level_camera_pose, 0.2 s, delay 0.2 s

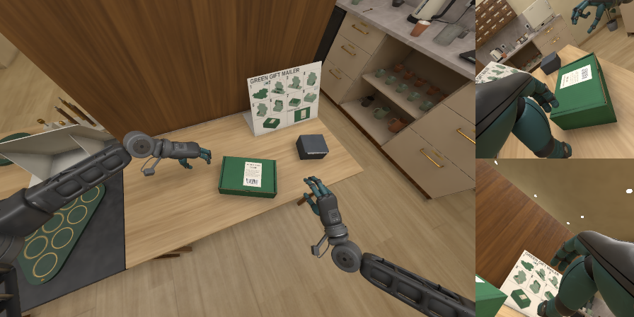R 257 561 197, -23 47 85, -12 -88 46, 60, tips 15 9 125, 24 84 125, 6 84 126, -10 40 66. L -155 555 297, 17 98 6, -94 18 -29, 60, tips 15 -9 125, 23 -84 126, 6 -84 125, -10 -40 66. Base. Head 0 60. Camera 1504, 0 87 50, 100 0 0
R564640299477547585488412546060t500500500i500500500m500500500r500500500 L461639324517598506406518471060t500500500i500500500m500500500r500500500 B500500500 E500500

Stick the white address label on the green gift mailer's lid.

done
